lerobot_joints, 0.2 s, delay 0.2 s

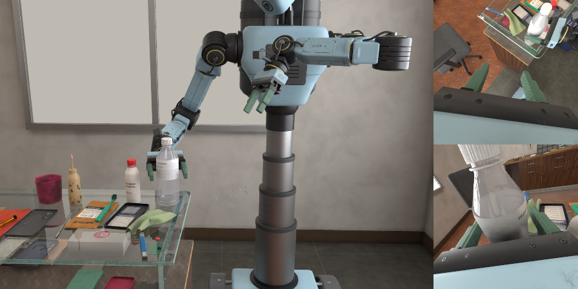R joints -33 21 18 112 -76 23 -80, 370 -366 95, 95 25 -17, 25 -97 1, 88. L joints 90 9 -89 126 55 -77 -124, 313 -115 286, 39 -46 -80, -87 -46 -17, 64. Torso joints 391. Camera 1553 -185 493, -97 -3 -25, -3 100 0
{"right_j1.pos": -32.7, "right_j2.pos": 20.9, "right_j3.pos": 18.4, "right_j4.pos": 112.2, "right_j5.pos": -76.1, "right_j6.pos": 22.8, "right_j7.pos": -80.0, "right_grip.pos": 80, "left_j1.pos": 89.7, "left_j2.pos": 8.7, "left_j3.pos": -89.3, "left_j4.pos": 126.2, "left_j5.pos": 55.1, "left_j6.pos": -77.4, "left_j7.pos": -124.1, "left_grip.pos": 58, "t1.pos": 391.0}

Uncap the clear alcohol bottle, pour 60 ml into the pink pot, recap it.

{"right_j1.pos": -37.7, "right_j2.pos": 18.2, "right_j3.pos": 23.2, "right_j4.pos": 115.0, "right_j5.pos": -72.2, "right_j6.pos": 26.5, "right_j7.pos": -83.8, "right_grip.pos": 80, "left_j1.pos": 89.7, "left_j2.pos": 8.7, "left_j3.pos": -89.3, "left_j4.pos": 126.2, "left_j5.pos": 55.1, "left_j6.pos": -77.4, "left_j7.pos": -124.1, "left_grip.pos": 58, "t1.pos": 391.0}
